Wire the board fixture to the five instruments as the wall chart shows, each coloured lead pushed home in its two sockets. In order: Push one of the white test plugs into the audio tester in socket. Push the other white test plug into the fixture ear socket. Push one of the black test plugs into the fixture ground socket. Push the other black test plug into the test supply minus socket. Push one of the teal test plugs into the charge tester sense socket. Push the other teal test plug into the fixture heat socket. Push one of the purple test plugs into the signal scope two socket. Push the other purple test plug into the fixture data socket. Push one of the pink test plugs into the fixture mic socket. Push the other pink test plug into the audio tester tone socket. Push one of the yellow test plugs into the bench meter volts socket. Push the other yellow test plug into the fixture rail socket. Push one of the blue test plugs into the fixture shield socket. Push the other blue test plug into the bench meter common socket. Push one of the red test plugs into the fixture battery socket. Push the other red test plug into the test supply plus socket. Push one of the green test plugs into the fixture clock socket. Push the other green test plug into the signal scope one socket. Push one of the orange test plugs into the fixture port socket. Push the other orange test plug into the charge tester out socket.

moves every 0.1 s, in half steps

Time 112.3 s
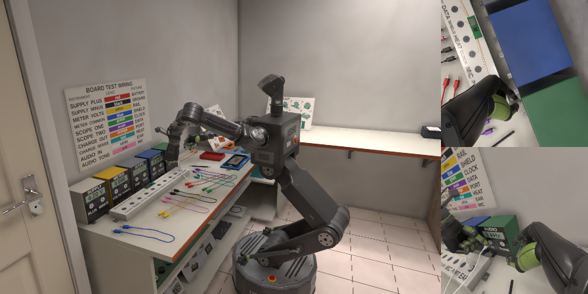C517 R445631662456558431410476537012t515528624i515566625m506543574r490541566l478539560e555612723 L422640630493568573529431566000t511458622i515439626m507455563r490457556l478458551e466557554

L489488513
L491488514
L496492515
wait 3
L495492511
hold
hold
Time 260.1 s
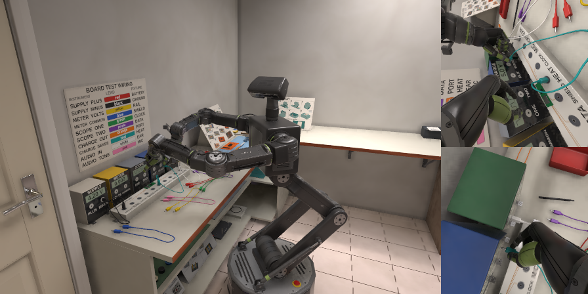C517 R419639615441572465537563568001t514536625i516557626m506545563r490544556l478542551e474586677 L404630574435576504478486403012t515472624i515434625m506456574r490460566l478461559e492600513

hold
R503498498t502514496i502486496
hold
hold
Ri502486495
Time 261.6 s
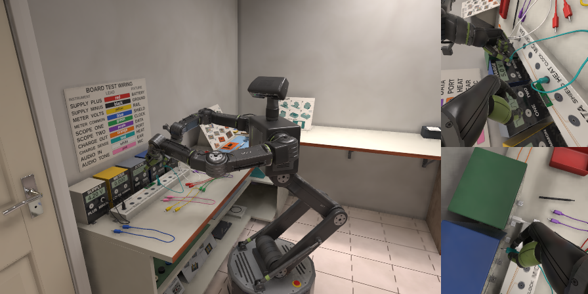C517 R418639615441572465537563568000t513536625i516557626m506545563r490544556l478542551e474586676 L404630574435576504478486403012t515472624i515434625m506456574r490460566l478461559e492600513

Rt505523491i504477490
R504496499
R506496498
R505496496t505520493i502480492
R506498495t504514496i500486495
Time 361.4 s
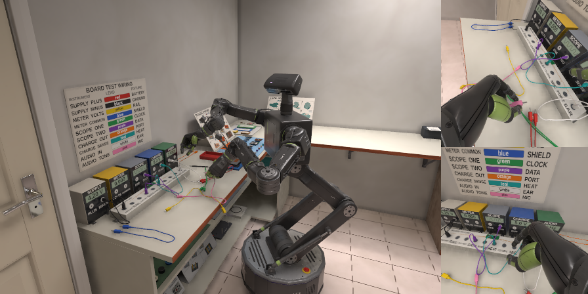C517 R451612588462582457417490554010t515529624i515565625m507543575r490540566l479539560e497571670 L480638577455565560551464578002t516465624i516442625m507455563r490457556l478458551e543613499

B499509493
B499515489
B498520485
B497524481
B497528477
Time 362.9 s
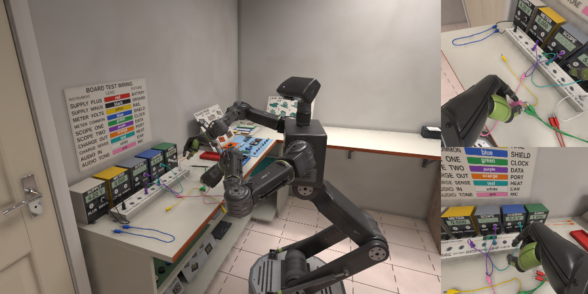C517 R454612574449582473441490580010t515529624i515565625m507543575r490540566l479539560e525571637 L478638554479565572575464555002t516465624i516442625m507455563r490457556l478458551e512613461

B495563449
B495565448
B495566448
B495567447
B495567447
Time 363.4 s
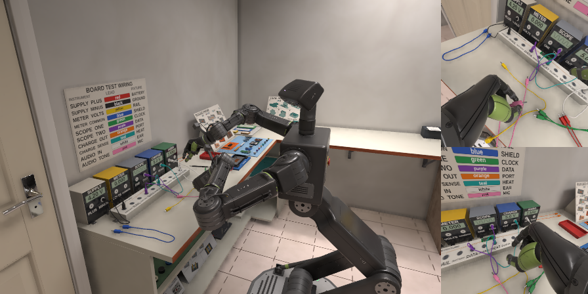C517 R454612566445582484458490590010t515529624i515565625m507543575r490540566l479539560e536571614 L473638542494565575585464539002t516465624i516442625m507455563r490457556l478458551e488613444

B495567447
B495567447
B495565448
B495564449
B495562450
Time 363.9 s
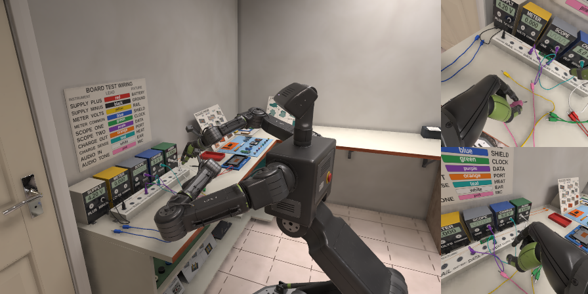C517 R452612559443582495477490597010t515529624i515565625m507543575r490540566l479539560e542571589 L466638531509565575591464521002t516465624i516442625m507455563r490457556l478458551e460613432

L503498500501500502500 B496560452
B496558454
L501498502 B495556456
B495553458
B496550461
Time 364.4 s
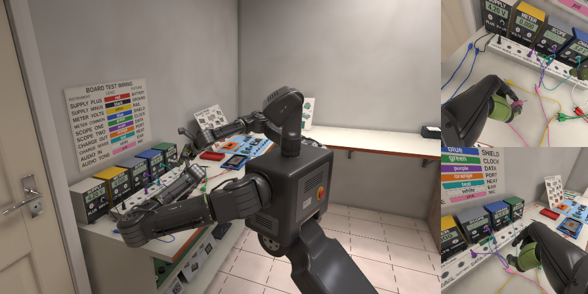C517 R449612553443582505494490599010t515529624i515565625m507543575r490540566l479539560e543571567 L458638523521565573593464505002t517465624i516442625m507455563r490457556l478458551e435613426

B496546463
B496542466
B496538469
B497534473
B497530476
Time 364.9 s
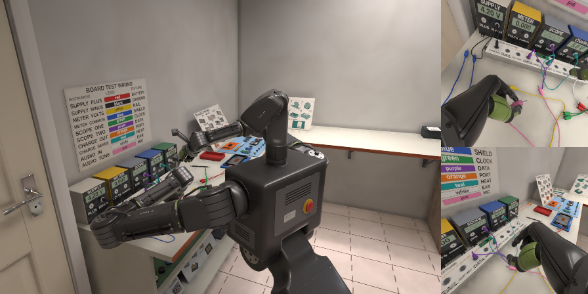C517 R446612549444582512506490599010t515529624i515565625m507543575r490540566l479539560e541571551 L452638519530565570593464494002t517465624i516442625m507455563r490457556l478458551e416613425

B497525480
B498520484
B498516488
B499511491
B499506495
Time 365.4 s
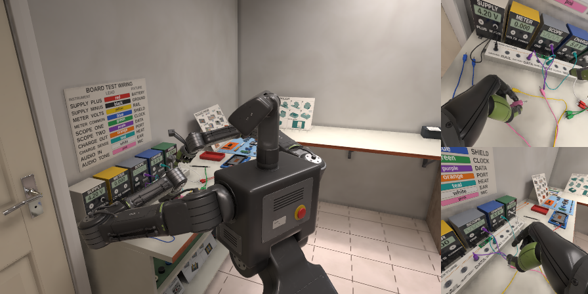C517 R445612548444582514511490599010t515529624i515565625m507543575r490540566l479539560e540571544 L449638517533565568593464489002t517465624i516442625m507455563r490457556l478458551e408613426

hold
hold
hold
hold
hold
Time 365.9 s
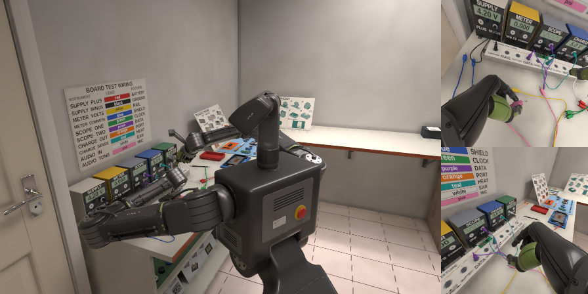C517 R445612548444582514511490599010t515529624i515565625m507543575r490540566l479539560e539571543 L449638517533565568593464489002t517465624i516442625m507455563r490457556l478458551e407613425

hold
hold
hold
Lt500495499i501507498m500500501r500500501l500501501
hold
hold
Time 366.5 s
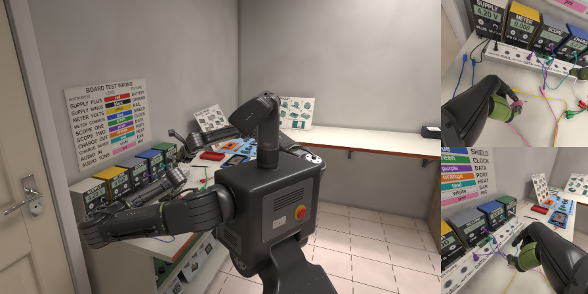C517 R445612547444582515511490599010t515529624i515565625m507543575r490540566l479539560e539571543 L449638517533565568593464489002t517466624i516443625m507455564r490457557l478459552e407613425

hold
hold
hold
R511514505499500498500
R523532511499498496500
R532552516497494492500
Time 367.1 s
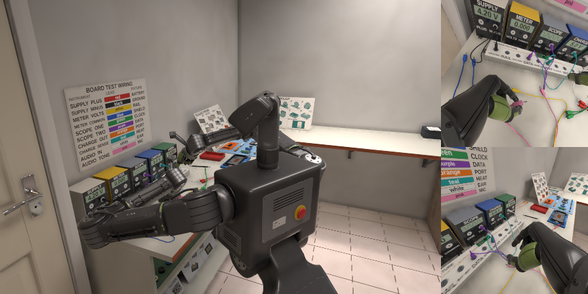C517 R447616549446583514510490599010t515529624i515565625m507543575r490540566l479539560e541572545 L449638517533565568593464489002t517466624i516443625m507455564r490457557l478459552e407613425

R538568522495492489500e534528522
R542572526492488486500e538524522
R543570528491484484500
R537574523491486484500
R526576515493490488500
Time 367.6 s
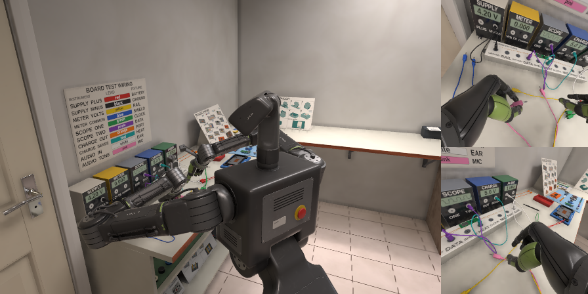C517 R458636555456590502498497600010t515529624i515565625m507543575r490540566l479539560e551581550 L449638517533565568593464489002t517466624i516443625m507455564r490457557l478459552e407613425

R513558508498494494500
R507538502
R503516498500500500500
Re496494498
hold
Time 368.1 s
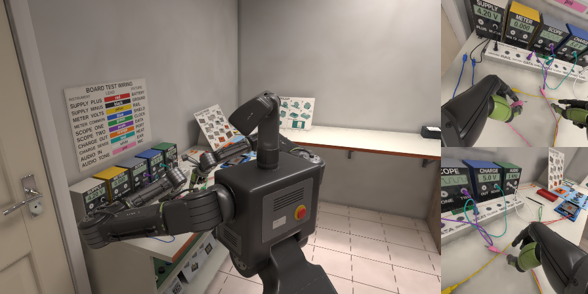C517 R459646556459591500495498600010t515529624i515565625m507543575r490540566l479539560e551585551 L449638517533565568593464489002t517466624i516443625m507455564r490457557l478459552e407613425

hold
hold
hold
R500506500 Lt499493498
R500514500
R497524500
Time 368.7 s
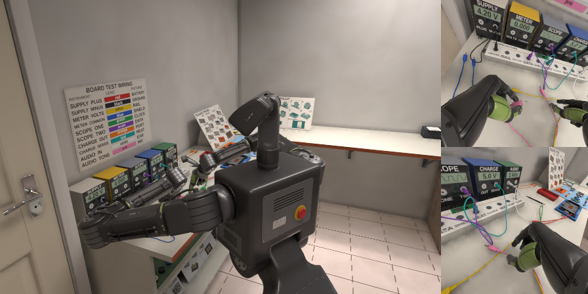C517 R459648556459591500495498600010t515529624i515565625m507543575r490540566l479539560e551586551 L449638517533565568593464489002t516466624i516443625m507455564r490457557l478459552e407613425

R494528499
R489530498500498500500
R483526497
R476514498
R470504497
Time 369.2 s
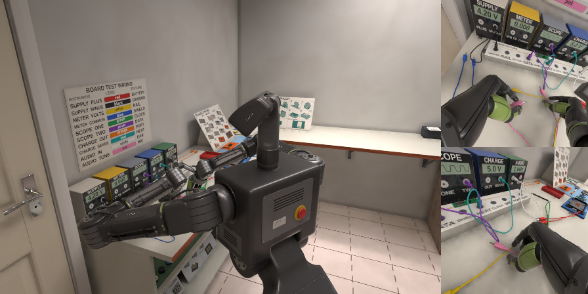C517 R454655556460591499494498600010t515529624i515565625m507543575r490540566l479539560e546591550 L449638517533565568593464489002t516466624i516443625m507455564r490457557l478459552e407613425

R468498496
R468496496e471498487
R476496498
R487496499
R496500498
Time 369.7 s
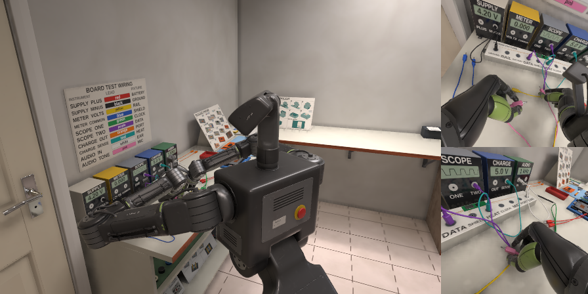C517 R447655555460591499494498600010t515529624i515565625m507543575r490540566l479539560e540591547 L449638517533565568593464489002t516466624i516443625m507455564r490457557l478459552e407613425

R500498500
Lt502494498
hold
hold
hold
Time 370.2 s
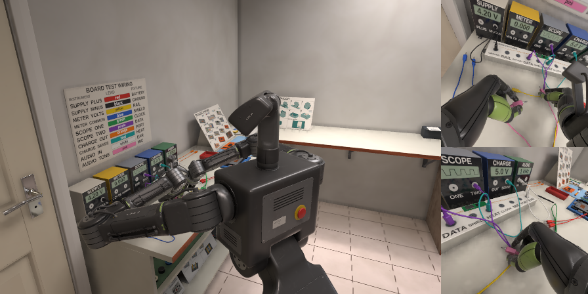C517 R447655555459591499494498600010t515529624i515565625m507543575r490540566l479539560e539592547 L449638517533565568593464489002t517466624i516443625m507455564r490457557l478459552e407613425

hold
hold
R503502500 Lt500494499
R503506500
R503508498
R503498500
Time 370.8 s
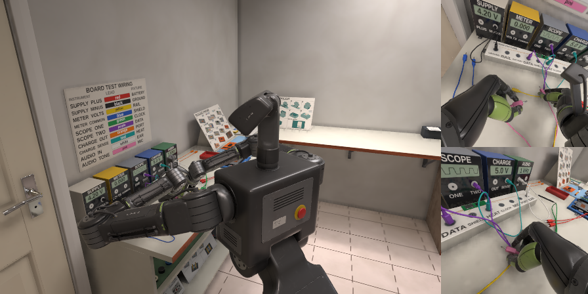C517 R447656555459591499495498600009t515530624i515565625m507543575r490540566l479539560e539592547 L449638517533565568593464489002t517466624i516443625m507455564r490457557l478459552e407613425

R503498500
Rt499499501
hold
R502498499
Rt500498500
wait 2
Lt499494498
hold
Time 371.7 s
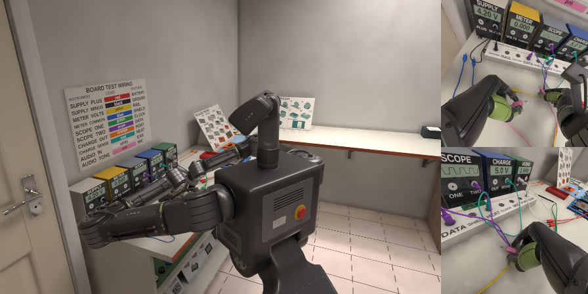C517 R447656555459591499494498600010t515529624i515565625m507543575r490540566l479539560e539592547 L449638517533565568593464489002t517466624i516443625m507455564r490457557l478459552e407613425

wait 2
Rt499498500
Rt499498501
hold
R502500499
R502500499
Rt499498500
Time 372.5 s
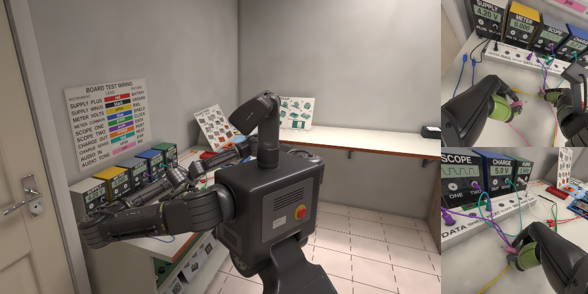C517 R447655555459591499494498600010t515529625i515565625m507543575r490540566l479539560e539592547 L449638517533565568593464489002t516466624i516443625m507455564r490457557l478459552e407613425

Rt499501500i500499500
Rt500506500i501495500
hold
Rt500506500i500495500
Rt500506499i500495500
Rt499506499i500495500
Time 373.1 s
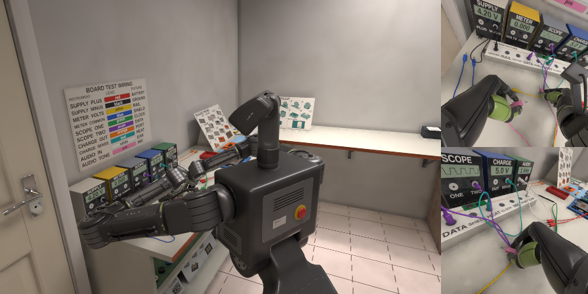C517 R446655555459591499494498600003t515534625i516560626m507543575r490540566l479539560e539592547 L449638517533565568593464489002t516466624i516443625m507455564r490457557l478459552e407613425

Rt499503499i500498499
Rt500510497i501492497m500500498r500500499l500500499
Rt501517495i503485495m500500497r500500497l500500497
Rt501520493i503482493m500500497l501500497
Rm500500497r500500497
Ri503483493m500500497r500500497l501501498
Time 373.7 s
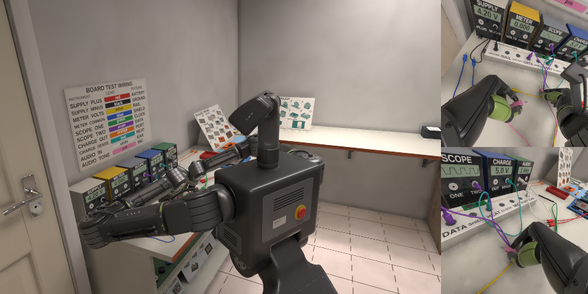C517 R446656555459591499494498600000t516536625i516557625m507543571r490540563l479539557e539592547 L449638517533565568593464489002t516466624i516443625m507455564r490457557l478459552e407613425

Rm500500497l501500498
Rm500500497r500500497l500500498
Rm500500497r500500497l500500498
hold
Rm500500497r500501497l500501498
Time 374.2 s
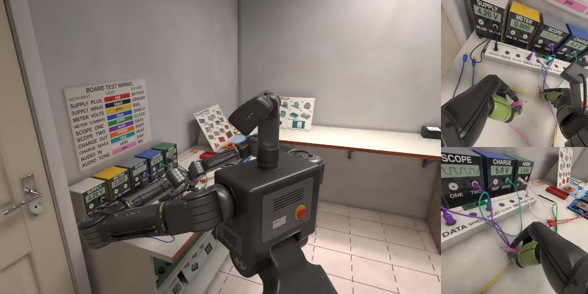C517 R446656555459591499494498600000t516536625i517558626m507543566r490540558l479540553e539592547 L449638517533565568593464489002t516466624i516443625m507455564r490457557l478459552e407613425

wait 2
Rm500501498r499501499l500501499
R503502500
R503506500
R503512500m500501499r500502499l500501499
R503498500 Lt501493498i501506498
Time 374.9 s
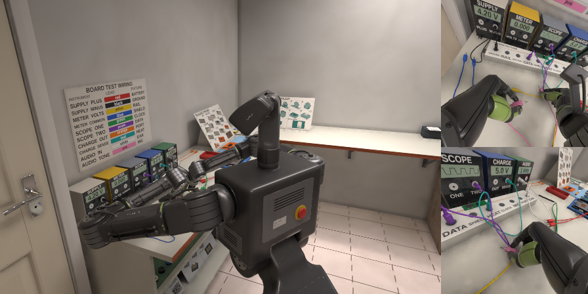C517 R447656555459591499494498600000t516537624i517558626m507545563r490542556l478542551e539593547 L449638517533565568593464489002t516466624i516443625m507455564r490457557l478459552e407613425

hold
hold
hold
hold
hold
Rt501513495i501486495
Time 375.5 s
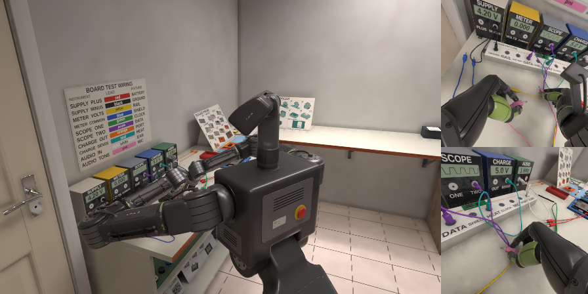C517 R447656555459591499494498600000t515537624i517558626m507545563r490543556l478542551e539593547 L449638517533565568593464489002t516466624i516443625m507455564r490457557l478459552e407613425

Rt501512496i501488496
R501498502t500505498i500494498m500498503r500498502l501498502
Rt500497499i499502499m499499508r500498506l501498506
R502496499t500493500i499506500
Rt500493500i499507500m500500505r500499505l500499504
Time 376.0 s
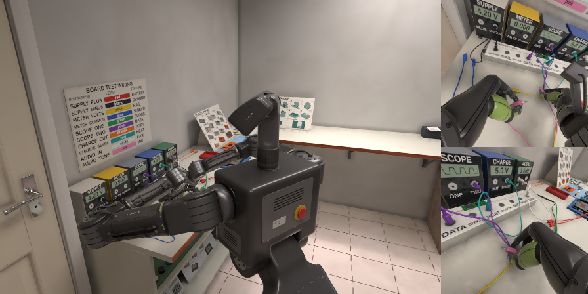C517 R446656555460591499494498600003t515534624i516561625m506544569r490541561l479540556e539593547 L449638517533565568593464489002t517466624i516443625m507455564r490457557l478459552e407613425

R502496499t500494500m500500502r500500502
Rt500498500i499502500m500500502r500500502l500500502
Rm500500502r500500502l500500502
R503498500i500499500m500500502r500500502
Rm500500502r500500502
Rl501500501
hold
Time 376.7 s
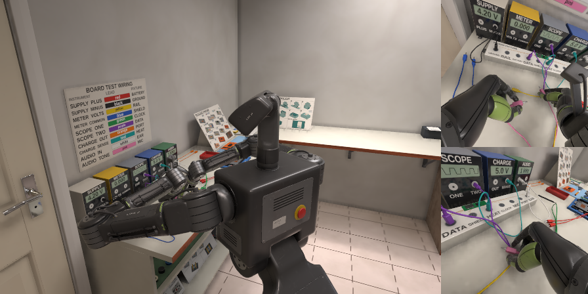C517 R446655555459591499494498600010t515529624i515565626m506544574r490541566l479540559e539593547 L449638517533565568593464489002t517466624i516443625m507455564r490457557l478459552e407613425

Rm500500501
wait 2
R504486499
R506474498
R509460498
R513452501
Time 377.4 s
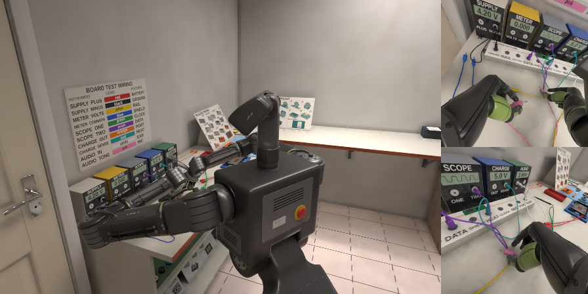C517 R448649555459591500495498600010t515529624i515565626m506544574r490541566l479540559e541590547 L449638517533565568593464489002t517466624i516443625m507455564r490457557l478459552e407613425

R513448501e512466503
R514450499
R514448499
R516450501
R513462501
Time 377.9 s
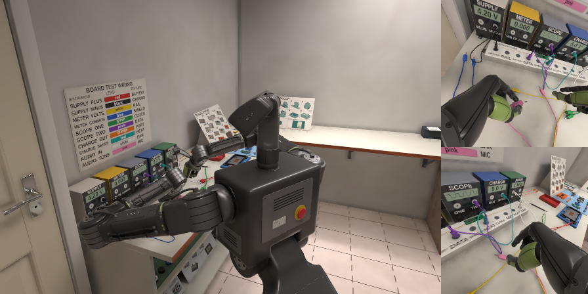C517 R451636555459591500495498600010t515529624i515565626m506544574r490541566l479540559e545582549 L449638517533565568593464489002t517466624i516443625m507455564r490457557l478459552e407613425

R508476501
R504488499
hold
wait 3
L502496499
R504496499 L502494499
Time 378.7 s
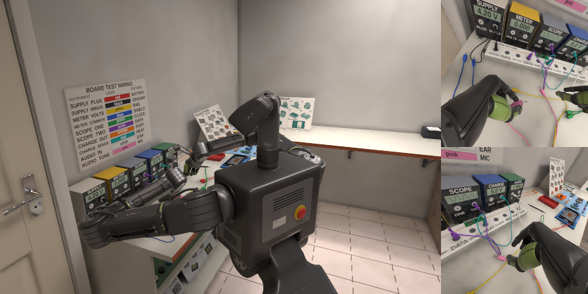C517 R452634555459591499494498600010t515529624i515565626m506544574r490541566l479540559e546581549 L449638517533565568593464489002t517466624i516443625m507455564r490457557l478459552e407613425

R509492498 L503488498
R513490501 L503482498500500497500
R515488504 L503478500
R518484504 L502472503501498494500
R521482502 L506468508501498492500
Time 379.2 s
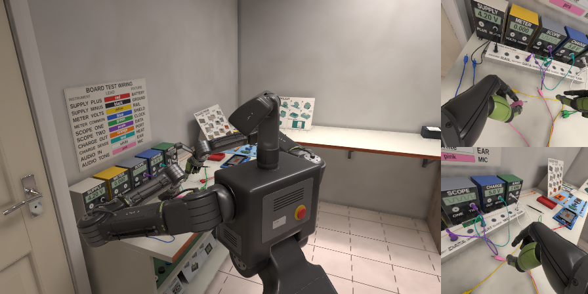C517 R454632556459591500494498600010t515529624i515565626m506544574r490541566l479540559e549579550 L449634517535564569592461490002t517466624i516443625m507455564r490457557l478459552e407611426

R524480502e520482503 L508464511501498492500
R528478504 L509460516500498490500
R531476505 L508456521501498487500
R534476505 L511452529502498486500
R535472504 L514448532502498486500
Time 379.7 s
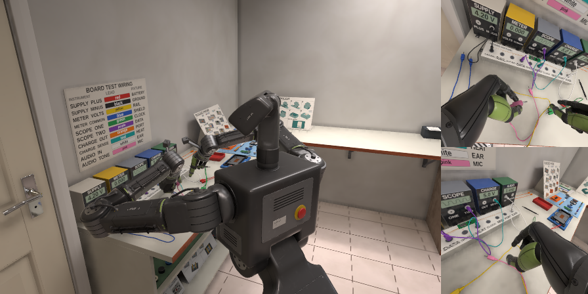C517 R462626557459591500495498600010t515529624i515565626m506544574r490541566l479540559e557576551 L451623522540559570587452491002t516466624i516443625m507455564r490457557l478459552e408608432

R538470504 L516444535503496483500e508476541
R539470506 L516440538501496482500
R539470506 L515438544501496482500
R539472506 L517438547503496480500i501507497
R538474504 L518434549503496480500t501491498i501509497m500500499r500500499l500500499
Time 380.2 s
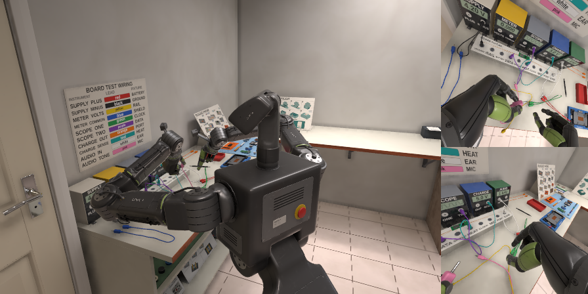C517 R472619559459591499495498600010t515529624i515565626m506544574r490541566l479540559e567572552 L455607534547551572578437494002t516466624i516443625m507455564r490457557l478459552e411601445

R537476503 L516434545503496480500t501490497i501510496
R535478504 L514432542504496482500t502488496i502512496l500499499
R535478504 L512432541503496483500t501487495i502513495
R535478504 L510428535503496483500t501485495i502515494
R535480504e534490495 L508426528504496482500m500500499e521460529
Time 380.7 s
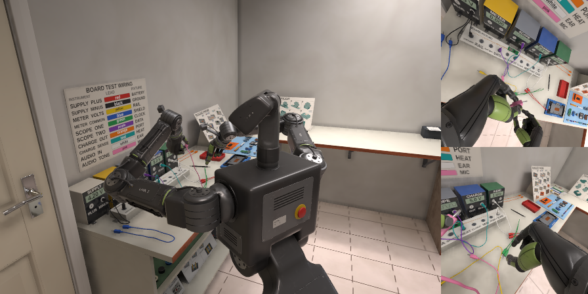C517 R481613560459591499494498600010t515529624i515565626m506544574r490541566l479540559e578571552 L459590545552542574567426495001t517465624i516443625m507455563r490457556l478458551e417593457

R534482505 L507424522504496482500
R532482504 L505420516503498483500i503515494
R534482502 L504418512503498483500
R534484502 L503418508503496483500t501487496i502513495
R532484504 L500416503502496486500t501486495i502515494
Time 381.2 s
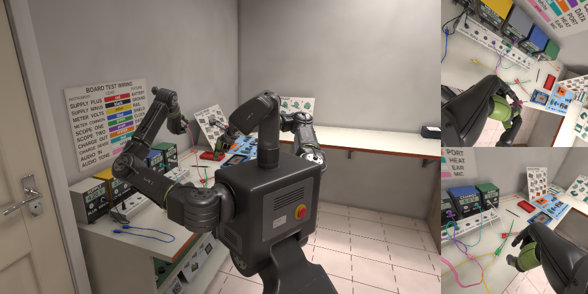C517 R490609561459591499494498600010t515529624i515565626m506544574r490541566l479540559e587570550 L460569551555532577554416496001t516465624i517443625m507455563r490457556l478458551e422582464

R532484504 L499412498502498486500t502486495
R532486504 L499414496502498489500t502487496i502513495
R531488502 L498414494503498490500t502486495i503515494
R530488503 L497418492501498492500t501488496i502512495r500499499
R527486503 L497422490501498492500t501493498i501508498
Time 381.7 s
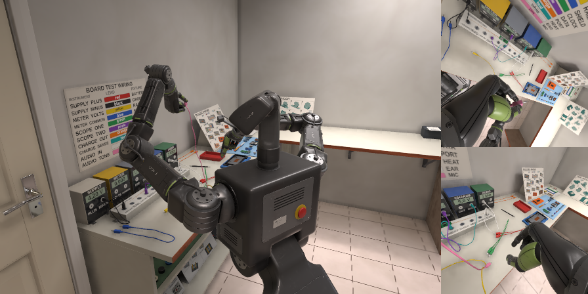C517 R499606563459591499495498600010t515529624i515565626m506544574r490541566l479540559e596571549 L460545551557525578545411496001t516465624i516443625m507455562r490457556l478458551e429567466

R524488502 L497428490502498493500t501494498i501507498e525442494
R521490502 L497434490502500496500t501495498i501506498m500500501r500500501e523438481
R520492500e521496492 L497440490502500496500e523440481
R517492500 L497446490r500501501e525448484
R514492499 L496454491t501494499l501501501e527458490
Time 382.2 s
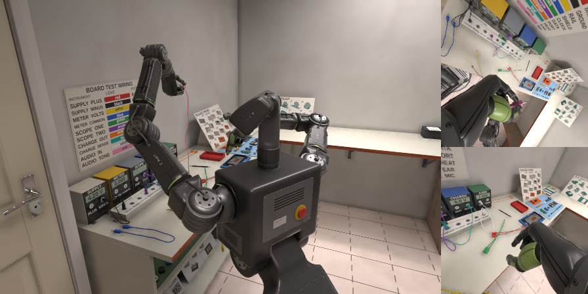C517 R506603564459591499494498600010t515529624i515565626m506544574r490541566l479540559e602571546 L459526549557522579540409496002t516466624i516443625m507455563r490457557l478458551e436551462

R513494501 L497462492e528466497
R510494500 L498468494
R509494498 L498476494
L499482496
R503496498 L499486496
